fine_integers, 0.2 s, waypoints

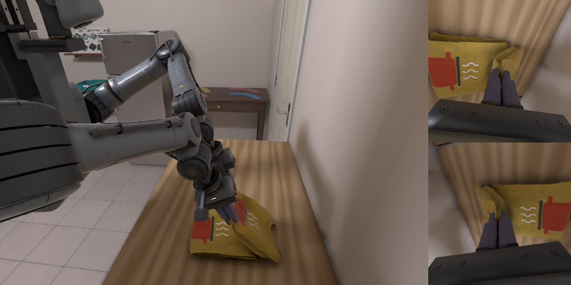R 532 -79 160, 41 8 -91, -91 1 -41, 7. L 534 50 160, 41 -7 -91, 91 -2 42, 7. Base. Camera 514 -516 624, -5 88 -47, 100 5 -2
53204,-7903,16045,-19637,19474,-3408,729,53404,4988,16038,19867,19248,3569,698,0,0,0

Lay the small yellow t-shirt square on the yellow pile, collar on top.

51681,-7879,14624,-19525,19130,-3850,440,51885,5009,14618,19656,19011,3934,619,5,12,1
